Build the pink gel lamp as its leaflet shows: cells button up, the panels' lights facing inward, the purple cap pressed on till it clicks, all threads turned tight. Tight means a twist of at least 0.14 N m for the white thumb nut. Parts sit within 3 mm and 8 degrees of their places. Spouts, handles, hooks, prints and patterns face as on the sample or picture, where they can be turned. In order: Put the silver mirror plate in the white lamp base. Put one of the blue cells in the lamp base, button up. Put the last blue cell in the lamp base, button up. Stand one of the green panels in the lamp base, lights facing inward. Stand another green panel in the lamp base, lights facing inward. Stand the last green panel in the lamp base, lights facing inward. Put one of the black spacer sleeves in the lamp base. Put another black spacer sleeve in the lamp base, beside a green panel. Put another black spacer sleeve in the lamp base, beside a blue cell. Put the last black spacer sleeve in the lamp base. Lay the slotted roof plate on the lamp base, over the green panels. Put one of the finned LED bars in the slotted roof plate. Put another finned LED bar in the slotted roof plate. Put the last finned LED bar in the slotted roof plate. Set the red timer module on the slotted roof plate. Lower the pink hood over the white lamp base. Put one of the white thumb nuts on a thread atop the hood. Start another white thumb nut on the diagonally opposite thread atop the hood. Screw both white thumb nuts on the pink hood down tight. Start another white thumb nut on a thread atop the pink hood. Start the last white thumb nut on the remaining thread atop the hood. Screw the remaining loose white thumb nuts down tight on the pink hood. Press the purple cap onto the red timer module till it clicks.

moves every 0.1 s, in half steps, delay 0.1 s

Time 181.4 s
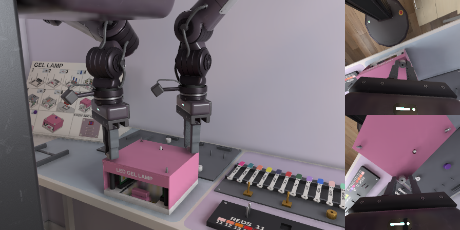C515 R513570424500600500471500596024e554447392 L466570413501600500446501584019e418481467

hold
hold
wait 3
R498498500502548500500e525534483 L500500498502550500500e502500500
R500498500502596500500 L500500496502598500500e512488507
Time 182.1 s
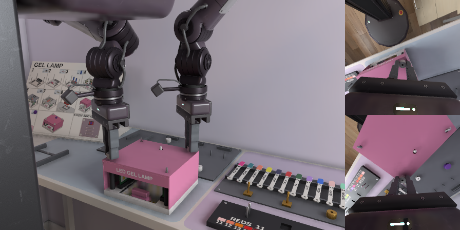C515 R513570424500600499471501596018e554447392 L466570413501600500446501584019e418481467

R500500496500614502500 L500500496500614500500
R500500496500616502500 L500500496500614500500e519478511
R500500496500616500500 L498500496502614500500
R500500496500614500500 L498500496502616500500
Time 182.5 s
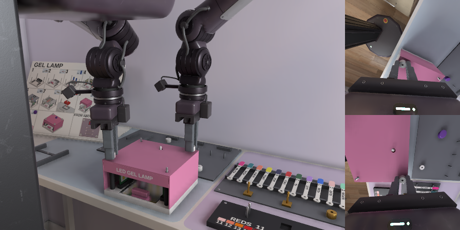C515 R513570424500600500547500588018e560457387 L466570412502600499522500598019e421477469

R500500496502614500500 L498500496500616500500e520480509
R500500496500616500500 L498500496500616500500
R502500498500614500500e505530486 L498500498502614500500
R502500498500614500500 L498500498502614500500
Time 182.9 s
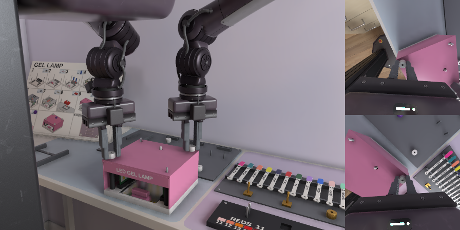C515 R513570424500600500600500509018e564468382 L465570412500600498593500536019e427473471

R502500496500614500500 L498500498500616498500e524476505
R502500496500616500500 L498500498500616500500
R502500496500616500500e501528486 L498500498500614500500
R502500496500614500500e501518490 L498500500500614500500e508494502
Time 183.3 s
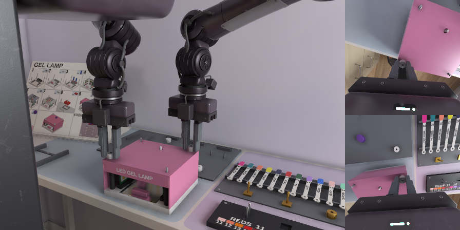C515 R513570424500600500571500430018e564475378 L465570412499600498587500451019e433468472

R502500496500614500500e500504498 L498500500502614500500e498504500
R502500496500614500500e500502498 L498500500500614498500e498500498
R502500496500614500500e500498502 L498500500500616500500e508492500
R502500496500614500500e500500500 L500500500502616500500e502500500
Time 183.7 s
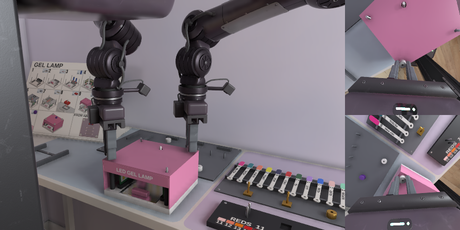C515 R513570424500600500493500400018e565475378 L465570412499600499520500402019e434468472

R502500496500616500500e500500500 L500500500500616500500
R502500496500616500500e500498502 L500500500500614500500e498502500
R500500496500614500500e500500500 L500500500502614500500e498504500
R500500496500614500500e500498502 L500500498502616500500e494504498
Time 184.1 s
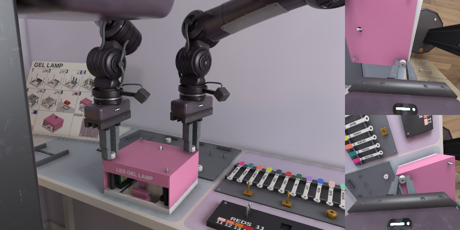C515 R513570424500600500426500433018e564476378 L465570413499600500446500416019e434468472

R500500496500614500500e500504498 L502500498500616500500e494504498
R500500496500606500500 L502500498500606500500e492504500
R500500496500568500500 L500500498500566500500
L500500498500524500500
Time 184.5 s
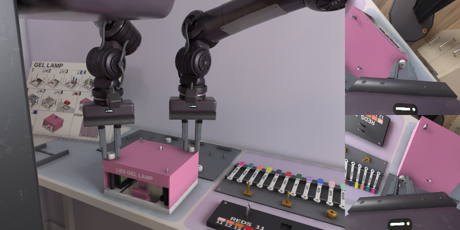C515 R513570424500600500401500511018e564477377 L465570413500600501401500484019e433469472

hold
R502500496500500500500
R502500496500500500510 L500500498500500500510
R502500496500500500508 L500500498500500500507
hold
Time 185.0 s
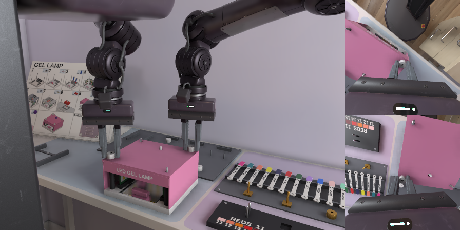C515 R513570424500600500402500522018e564478376 L465570413500600501400500495019e433469472

hold
hold
hold
R498498498500490500500e500488506 L500498496502492500500
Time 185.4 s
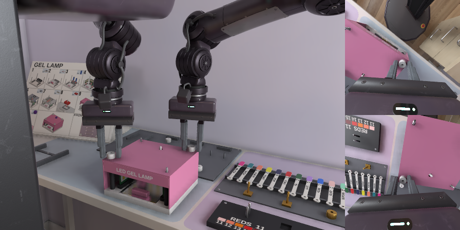C515 R514571424500600500402500522026e564478376 L465571413500600501400500495026e433469472

R498498498500450500500e499462520 L500498496502452500500
R498498500502408500500 L500498496500410500500
R498498500502388500500e499456520 L498498496500392500500
R498498498500384500500 L500498498500388500500
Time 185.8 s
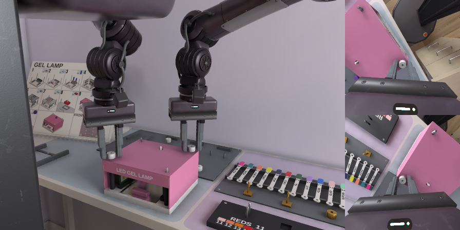C515 R513571424500600501407500464026e564470380 L465570413499600501418500442026e430472471

R500498498500382500500e495474514 L500498498500388500500
R500498498500382500500 L500498496500388500500
R502498498500384500500 L500498496500388500500
R500498498500384500500 L500498496502388500500
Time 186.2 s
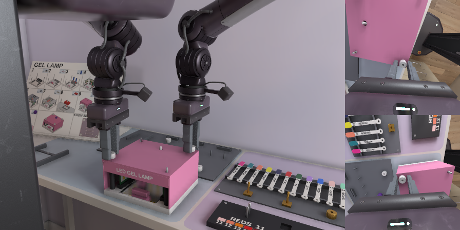C515 R513570424500600500459500409026e563465383 L465570413499600500479499402026e426475470

R498498498502384500500e485460521 L500498496502388500500
R500498498502384500500 L502500498500386500500
R500498498500384500500 L500500498500388500500e482508495
R500498496500384500500 L500500496500388500500
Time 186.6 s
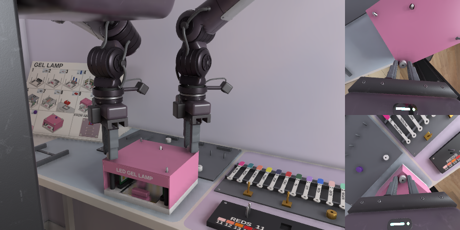C515 R513570424500600500554500416026e559455388 L465570413499600499568500427026e420479468

R502498496500384500500e490488509 L502498496500388500500
R502500498500382500500e500502500 L502498496500388500500
R502500498502384500500e500506500 L502498498500388500500
R500498498502384500500e500498500 L500500498500388500500
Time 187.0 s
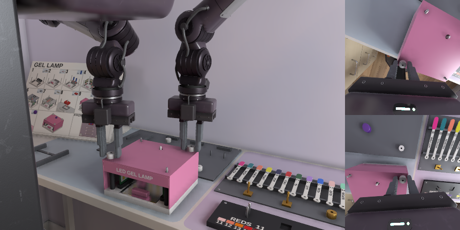C515 R513570424500600500597500477026e558453389 L465570413500600498600500492026e417481466

R500498496500384500500e500500500 L500500498500388502500
R500500496500384500500e500506500 L500500498500388502500
R500500498500382500500e500502500 L502498498500386500500
R500498498500384500500e498498502 L500498498502388500500
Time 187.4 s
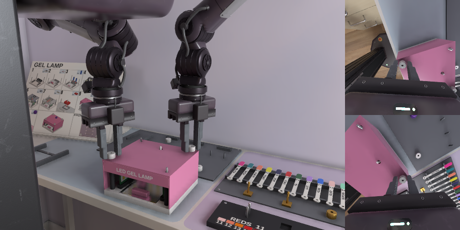C515 R513570424500600500579500561026e558453389 L465570413501600499571500570026e413484464

R500498498500384500500e500498500 L500498496500388500500
R500498498500382500500e500502500 L502498496500388500500e500500498
R500498498500382500500 L500500498500386500500e506492504
R502500496500392500474 L500500498500394500474
